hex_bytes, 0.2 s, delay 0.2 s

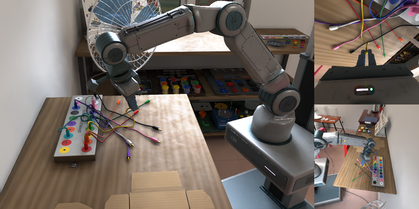R -66 470 804, 22 94 27, -54 -11 83, 8. Camera 545, 1 50 87, 100 -2 0

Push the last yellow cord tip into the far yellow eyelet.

A8272B7917EDB20986FEF
